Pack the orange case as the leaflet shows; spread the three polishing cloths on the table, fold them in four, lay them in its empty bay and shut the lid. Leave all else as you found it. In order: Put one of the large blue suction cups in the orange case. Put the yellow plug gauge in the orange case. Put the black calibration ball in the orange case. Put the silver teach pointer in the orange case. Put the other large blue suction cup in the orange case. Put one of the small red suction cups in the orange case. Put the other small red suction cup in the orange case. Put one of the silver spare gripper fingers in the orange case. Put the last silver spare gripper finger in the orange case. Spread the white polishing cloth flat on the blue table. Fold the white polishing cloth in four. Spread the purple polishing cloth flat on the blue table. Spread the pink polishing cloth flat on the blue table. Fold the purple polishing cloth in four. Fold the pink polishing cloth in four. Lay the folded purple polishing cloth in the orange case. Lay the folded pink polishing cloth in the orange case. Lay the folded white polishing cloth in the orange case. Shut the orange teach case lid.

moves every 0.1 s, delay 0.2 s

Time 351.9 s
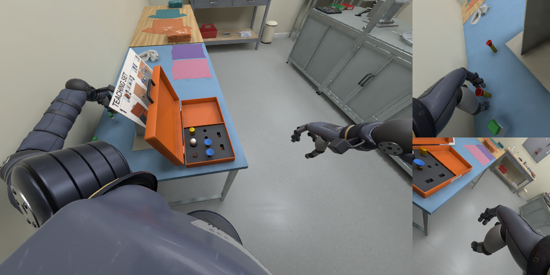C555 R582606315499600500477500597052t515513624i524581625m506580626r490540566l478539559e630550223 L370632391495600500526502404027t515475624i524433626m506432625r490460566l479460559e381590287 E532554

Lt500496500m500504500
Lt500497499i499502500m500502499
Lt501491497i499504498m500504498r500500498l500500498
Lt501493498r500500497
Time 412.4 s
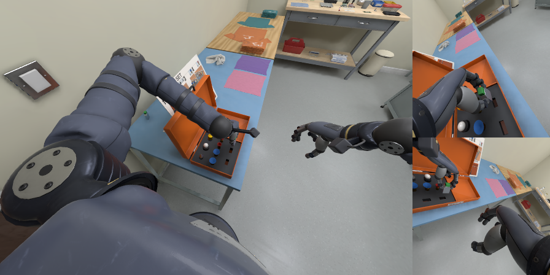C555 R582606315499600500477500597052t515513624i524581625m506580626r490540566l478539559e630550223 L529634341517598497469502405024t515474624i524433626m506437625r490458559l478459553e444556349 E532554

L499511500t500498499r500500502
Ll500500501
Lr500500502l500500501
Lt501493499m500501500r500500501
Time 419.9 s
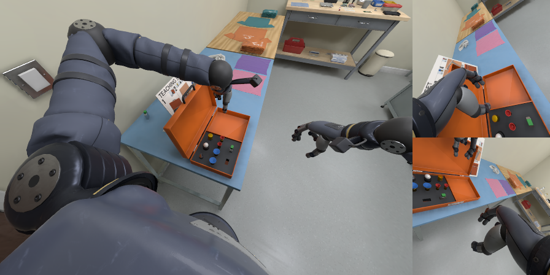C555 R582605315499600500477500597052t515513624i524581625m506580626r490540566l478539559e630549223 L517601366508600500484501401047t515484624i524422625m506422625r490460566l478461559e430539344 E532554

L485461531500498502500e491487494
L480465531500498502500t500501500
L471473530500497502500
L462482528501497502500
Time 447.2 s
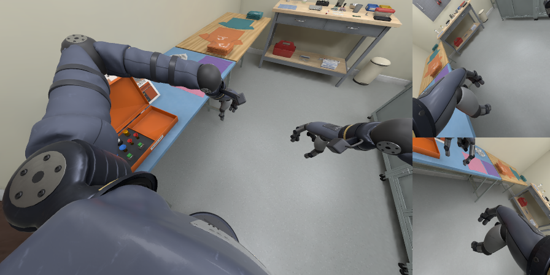C555 R581606315499600500477500597052t515513624i524581625m506580626r490540566l478539559e630550221 L520606355501600500432500427052t515486624i523420625m507419625r490460566l479461560e423546343 E532554

B506501520
L501499499 B504501512
hold
B503501503
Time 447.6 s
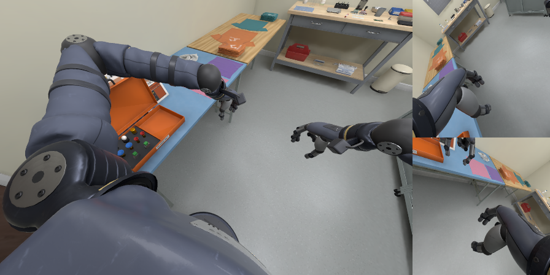C555 R582606315499600500477500597052t515513624i524581625m506580626r490540566l478539559e630550222 L520606355501600500432500427052t515486624i523420625m507419625r490460566l479461560e423546342 E532554

B507501502
B512501501
B518501497
B523501496
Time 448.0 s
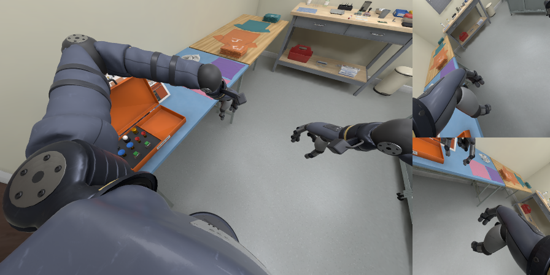C554 R582606315500600500477499597052t515513624i524581625m506580626r490540566l478539559e630550223 L520605355501600500432501427052t515486624i523420625m507419625r490460566l479461560e423546343 E532554

L501501501 B528501493
R501500500 B532500491
B537500490
B541500490
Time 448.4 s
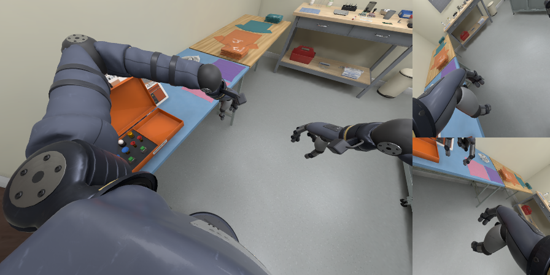C555 R582606315499600500477500597052t515513624i524581625m506580626r490540566l478539559e629550222 L520606355501600500432501427052t515486624i523420625m507419625r490460566l479461560e422546341 E532554

B546499491
B550499490
B554499492
B557499494
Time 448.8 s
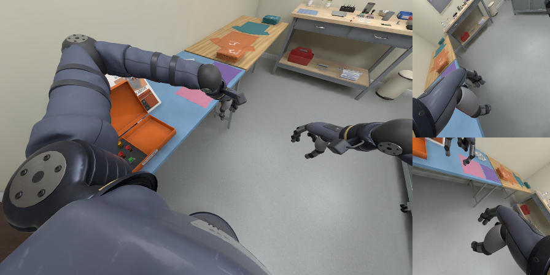C555 R582606315500600500477500597052t515513624i524581625m506580626r490540566l478539559e629550221 L520606355501600500432501427052t515486624i523420625m507419625r490460566l479461560e421546341 E532554

B560498494
B564498494
B567498497
B569498499
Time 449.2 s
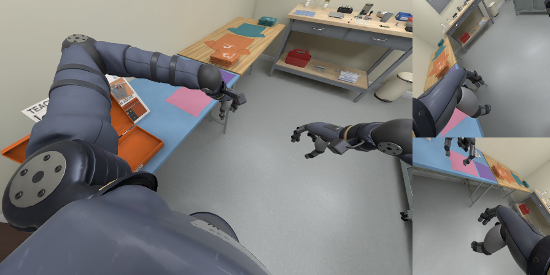C555 R582606315500600500477500597052t515513624i524581625m506580626r490540566l478539559e629550221 L520606355501600500432501427052t515486624i523420625m507419625r490460566l479461560e421546340 E532554

B570499499
L500500500 B572499500
B574499501
B576499500
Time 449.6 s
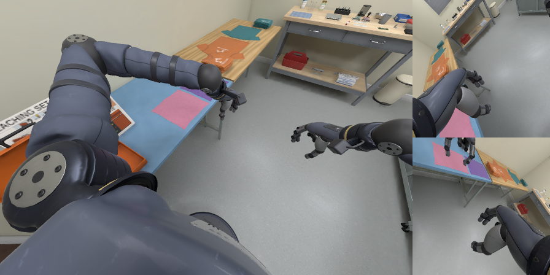C555 R582606315499600500477500597052t515513624i524581625m506580626r490540566l478539559e628550219 L520606355500600500432500427052t515486624i523420625m507419625r490460566l479461560e421546339 E532554

B576499501
B576499501
B576499502
B577499502
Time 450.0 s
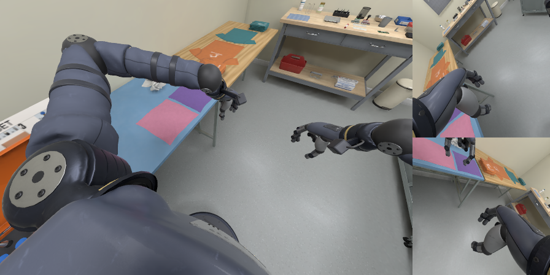C555 R582606314499600500477500597052t515513624i524581625m506580626r490540566l478539559e628550219 L520606355500600500432500427052t515486624i523420625m507419625r490460566l479461560e420546339 E532554

B576500502
B575500502
B573500500
B571499499
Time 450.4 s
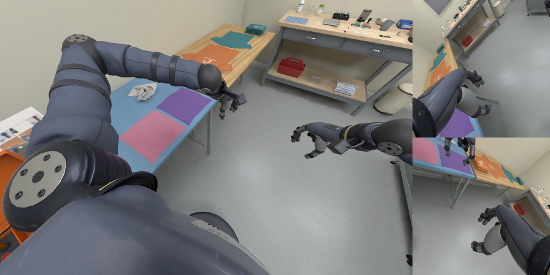C555 R582606315499600500477500597052t515513624i524581625m506580626r490540566l478539559e628550219 L520606355500600500432500427052t515486624i523420625m507419625r490460566l479461560e421546339 E532554

B569499500
B568500501
B565500502
B562500500
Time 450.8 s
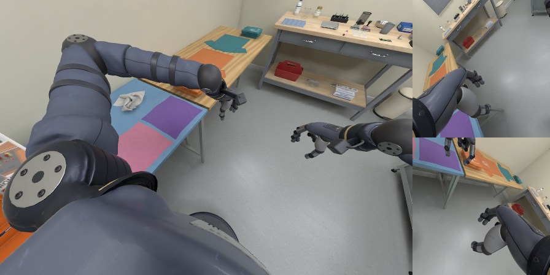C555 R582606315499600500477500597052t515513624i524581625m506580626r490540566l478539559e628550220 L520606355500600500432500427052t515486624i523420625m507419625r490460566l479461560e421546340 E532554

B559500499
B555500500
B551500500
B548500499
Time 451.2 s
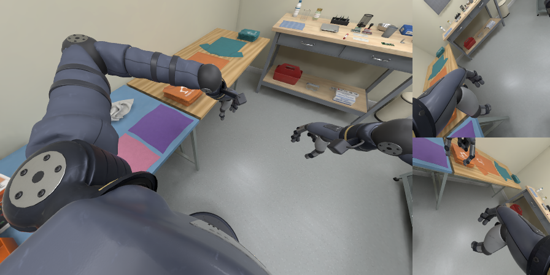C555 R582606314499600500477500597052t515513624i524581625m506580626r490540566l478539559e628550220 L520606355500600500432500427052t515486624i523420625m507419625r490460566l479461560e421546340 E532554

B544500499
B539500500
B534500500
B530500500
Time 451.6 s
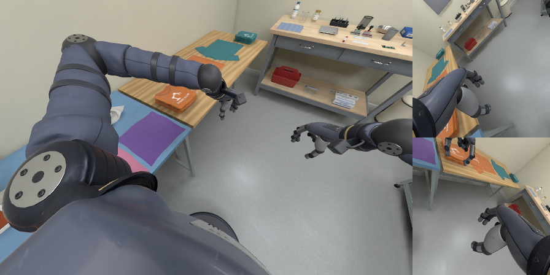C555 R581606314499600500477500597052t515513624i524581625m506580626r490540566l478539559e629550221 L520606355500600500432500427052t515486624i523420625m507419625r490460566l479461560e421546341 E532554

B525500500
B520500500
B515500499
B510500499
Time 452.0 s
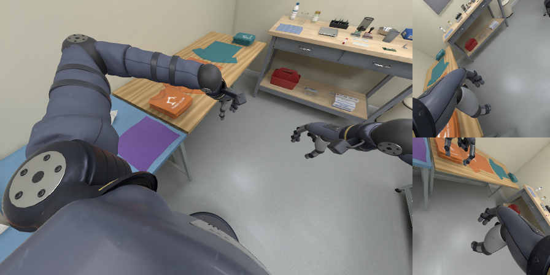C555 R581606314499600500477500597052t515513624i524581625m506580626r490540566l478539559e629550222 L520606355500600500432500427052t515486624i523420625m507419625r490460566l479461560e422546342 E532554

hold
hold
hold
hold
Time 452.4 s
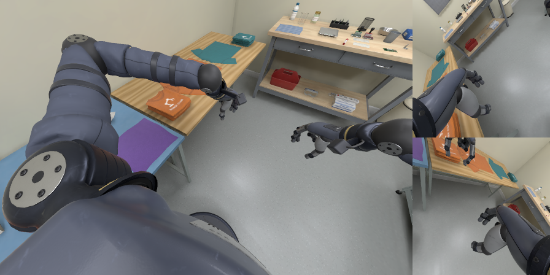C555 R581607314499600500477500597052t515513624i524581625m506580626r490540566l478539559e630550222 L520606355500600500432500427052t515486624i523420625m507419625r490460566l479461560e422546342 E532554

hold
B500500500
B501500502
B502500508
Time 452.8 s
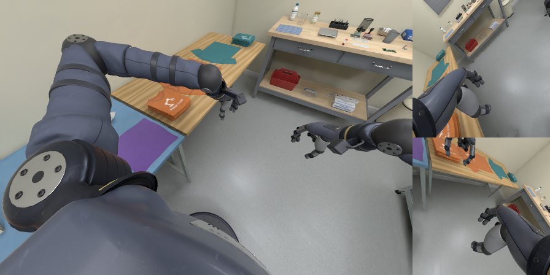C555 R582606315499600500477500597052t515513624i524581625m506580626r490540566l478539559e630550223 L520606355500600500432500427052t515486624i523420625m507419625r490460566l479461560e423546343 E532554

B505500515
B507500523
B509500529
R499500502 B511500536
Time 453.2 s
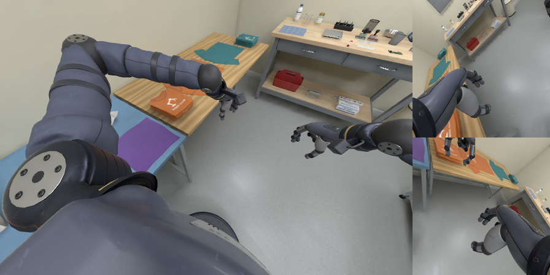C554 R582606315499600500477499597052t515513624i524581625m506580626r490540566l478539559e630550222 L520606355500600500432501427052t515486624i523420625m507419625r490460566l479461560e423546343 E532554

L499500500 B514501542
B516501549
L499500501 B517501554
L499500501 B519501558
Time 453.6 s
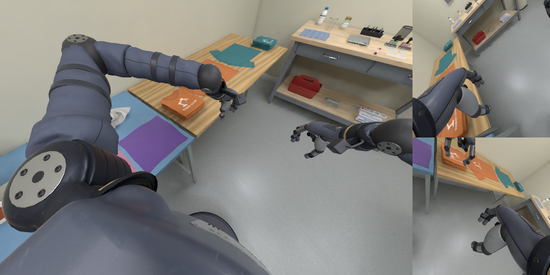C555 R581606315499600500477500597052t515513624i524581625m506580626r490540566l478539559e629550220 L520606355500600500432500427052t515486624i523420625m507419625r490460566l479461560e424546344 E532554

B520501564
R499500500 L499500500 B522501569
B523502573
R499500501 B525502577
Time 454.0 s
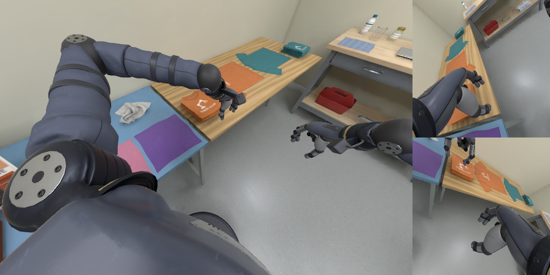C555 R581606315499600500477500597052t515513624i524581625m506580626r490540566l478539559e629550219 L520606355500600500432500427052t515486624i523420625m507419625r490460566l479461560e425546344 E532554

B526502580
B526502581
B527502584
B527502585
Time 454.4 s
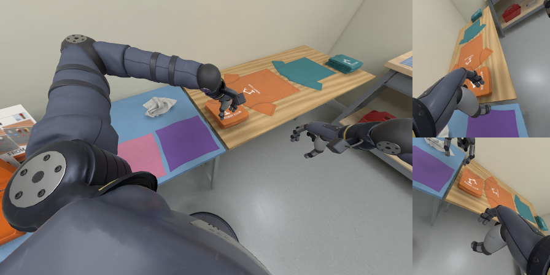C555 R581606315499600500477500597052t515513624i524581625m506580626r490540566l478539559e629550218 L520606355500600500432500427052t515486624i523420625m507419625r490460566l479461560e425546343 E532554

B528503586
B528503587
B528503585
R499500500 L499500500 B527502583
